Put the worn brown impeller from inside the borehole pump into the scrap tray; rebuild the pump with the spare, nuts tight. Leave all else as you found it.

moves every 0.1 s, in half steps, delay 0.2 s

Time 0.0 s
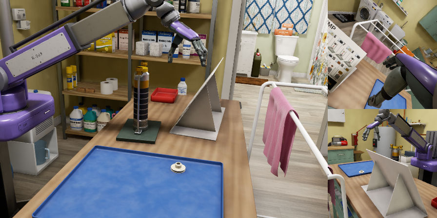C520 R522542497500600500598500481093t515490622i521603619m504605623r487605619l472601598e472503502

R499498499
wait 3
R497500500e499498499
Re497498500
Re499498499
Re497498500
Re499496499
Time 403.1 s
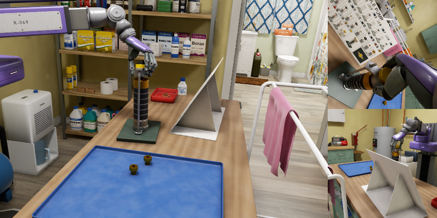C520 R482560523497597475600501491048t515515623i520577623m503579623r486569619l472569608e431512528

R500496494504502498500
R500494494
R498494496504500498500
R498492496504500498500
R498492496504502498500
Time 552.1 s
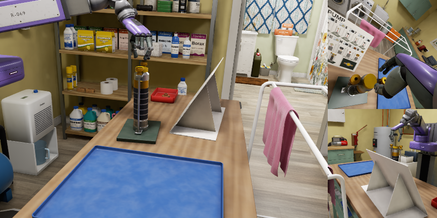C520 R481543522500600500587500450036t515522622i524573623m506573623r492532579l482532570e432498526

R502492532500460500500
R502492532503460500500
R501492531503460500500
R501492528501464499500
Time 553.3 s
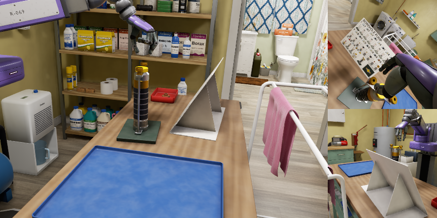C520 R483540536500600500600500502036t515522622i524573623m506573623r492532579l482532570e431496525

R498514496500488500500t501506499i500499500m500497499r500499498l500500499
R500522497500484500500t500502500i500501500m500499500r500500499l500500501
R499526499501480499500t500503499i500499500m500498499l501500500
R499530499500482500500t501510498i499495500m500495499r500499497l501500498
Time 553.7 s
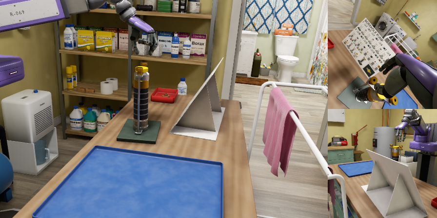C520 R483542535500600500600500506035t515523622i524573623m506572623r492531578l482532570e431497524

R499530499500486500500t500498500i500499500m501500500r499500500l500501500
R499528499500492500500
R497524497m500503501
hold
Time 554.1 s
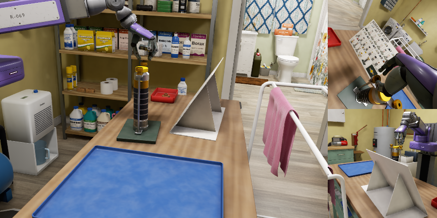C520 R483549536500600500598500519027t516528621i523570623m506569622r491531577l482532569e432503521

Rl501500501
hold
R499500499
hold
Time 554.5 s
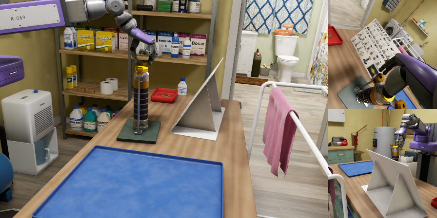C520 R483551535500600500598500519033t515523622i524572623m506571623r491532578l482533570e432505521

Rt500503500i500498500m500497500
Rt500506500i500494500m500493500
Rt500509500i500491500m500490500
Rt500504500m500495500
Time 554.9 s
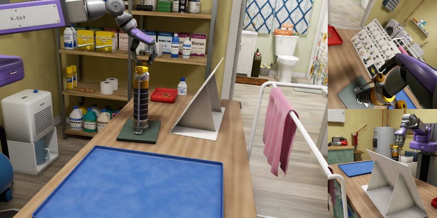C520 R483551536500600500598500519028t515526622i524570623m506569623r491532579l482532570e432505521

Rt500500501m500501500
Rt500504498i500499499m500496498
R497498497t501513496i499495499m500492497r501499496l501499497
Rt502519493i498491498m500488496l502499496
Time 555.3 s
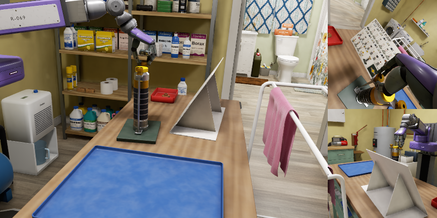C520 R483551536500600500598500519022t515528622i524565623m506566623r491532579l482532570e432505521

R497498497500508500500r500499496
R499498499500522500500t501519494i499490498m499488496r500499496l502499496
R499498499500536500500t501519493r500499496l501499496
R499498499500544500500t502519493r500499496l501499496
